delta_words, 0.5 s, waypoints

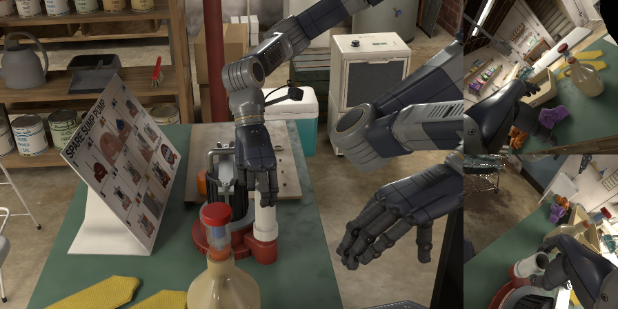R 36 616 882, 0 100 1, 16 1 -99, 47, tips 15 16 125, 24 78 126, 6 77 125, -10 41 64, -21 39 59. L 180 478 534, -24 96 -13, 95 26 17, 96, tips 15 12 123, 21 -106 124, 4 -106 125, -13 -107 122, -28 -104 102. Base. Camera 789, -2 51 86, 100 5 0

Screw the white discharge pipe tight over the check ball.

R right 1 up 1 near 1 ccw 60 close 10t500505500i500494500m500496501r500499502l500500500 L right 0 B500500500
